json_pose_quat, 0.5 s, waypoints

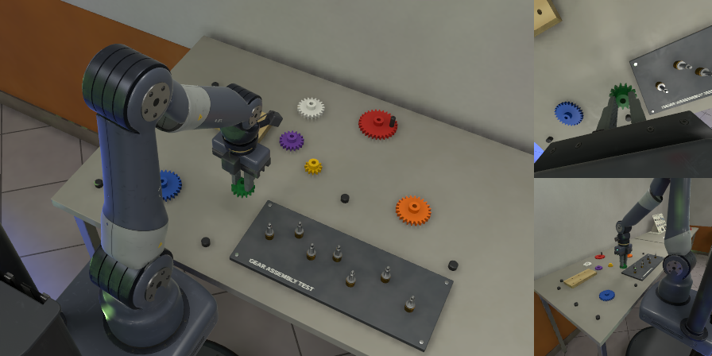R 382 -26 108, 2 1 -100, -9 -100 -1, 22. Base. Camera -330 -480 1177, 54 30 -78, 49 -87 0
{"arm": {"position": [0.382, -0.026, 0.108], "rotation": [0.004, -0.999, 0.047, -0.008], "gripper": 0.022}, "base": [0.000, 0.000, 0.000]}

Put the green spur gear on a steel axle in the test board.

{"arm": {"position": [0.347, -0.104, 0.097], "rotation": [0.000, -0.998, 0.064, -0.004], "gripper": 0.000}}
